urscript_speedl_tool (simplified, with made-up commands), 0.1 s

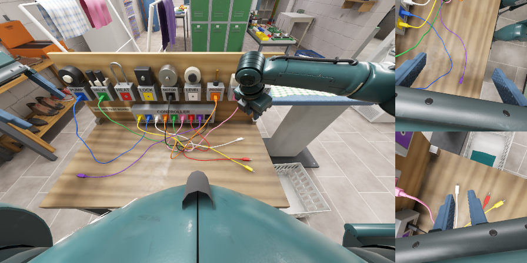R 206 328 374, 38 89 24, 54 -1 -84, 23. L -402 217 272, 44 90 0, 0 0 -100, 110. Base. Head 0 49. Camera 541, 0 75 66, 100 0 0

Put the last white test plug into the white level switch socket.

right: speedl(in_tool([-0.053, -0.040, 0.122, -0.20, 0.00, 0.31]), a=5)
right: rq_move(202)
left: speedl(in_tool([0.000, 0.000, 0.000, 0.00, 0.00, 0.00]), a=5)
left: rq_move(0)
set_base([0.000, 0.000, 0.00])
set_head([0.00, 0.00])
